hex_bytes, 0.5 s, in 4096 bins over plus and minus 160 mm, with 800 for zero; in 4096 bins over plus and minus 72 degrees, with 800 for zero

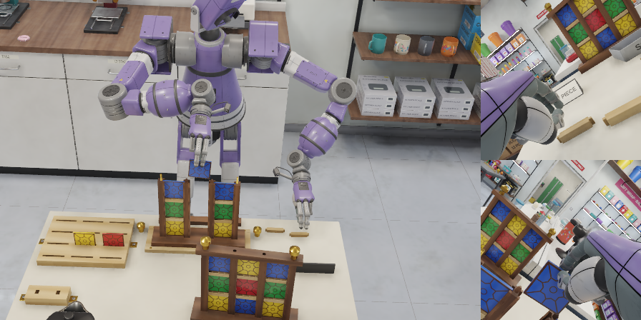R -73 1054 1468, -9 90 -42, 4 -42 -91, 0, tips 19 64 113, 21 76 126, 4 75 126, -10 38 59. L 262 1333 1521, 4 86 -50, -8 50 86, 12, tips 20 -66 111, 21 -92 125, 4 -94 126, -10 -38 59. Base. Camera 1367, 3 58 81, 100 -5 0

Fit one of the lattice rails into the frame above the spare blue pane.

8037EF8197C47FD7CEFFF8008008008008008008008008008008008008168508838007EB7DBD598008008008017CA802800800800800800800800800800
